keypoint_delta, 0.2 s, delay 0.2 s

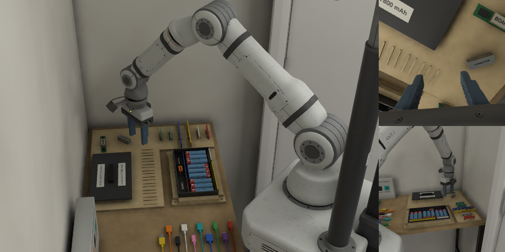R -162 1046 1469, 0 100 -1, -65 1 76, 56. Base. Camera 1102, 0 56 83, 100 0 0

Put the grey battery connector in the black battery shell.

R449509543512500515485499485 B500500500
